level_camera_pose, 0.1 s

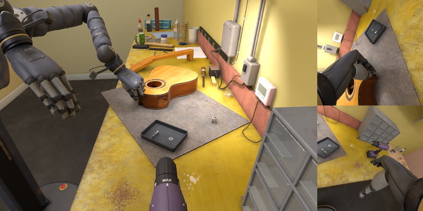R -243 237 402, 0 100 0, 84 0 -54, 96, tips 15 -12 123, 21 106 124, 4 106 125, -13 107 122, -28 104 102. L -111 435 749, 18 96 22, -78 0 63, 0, tips 15 -37 125, 17 -53 126, 6 -44 74, -10 -40 66, -21 -39 60. Camera 495, -2 53 85, 100 4 0
R439559350500600500584500446096t500500500i500500500m500500500r500500500l500500500 L472609437518596522422500563000t500500500i500500500m500500500r500500500l500500500

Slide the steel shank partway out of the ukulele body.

Lt501491497i501506497m500500497r500500497l500500498
